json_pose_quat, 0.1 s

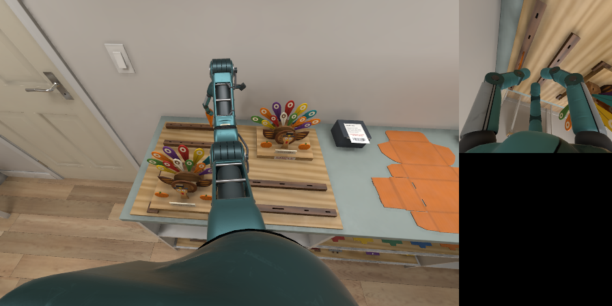R 644 284 160, -3 20 -98, -98 -18 -1, 22, tips 0 -19 152, 17 10 153, -16 10 152. Base. Head 20 54. Camera 100 26 684, 56 20 -81, 34 -94 0
{"arm": {"position": [0.644, 0.284, 0.160], "rotation": [0.067, -0.765, 0.636, 0.075], "gripper": 0.022, "thumb": [0.000, -0.019, 0.152], "index": [0.017, 0.010, 0.153], "middle": [-0.016, 0.010, 0.152]}, "base": [0.000, 0.000, 0.000], "head": [0.348, 0.935]}

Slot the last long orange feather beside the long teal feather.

{"arm": {"position": [0.656, 0.314, 0.177], "rotation": [0.026, -0.790, 0.612, -0.032], "index": [0.017, 0.009, 0.153], "middle": [-0.017, 0.010, 0.152]}}
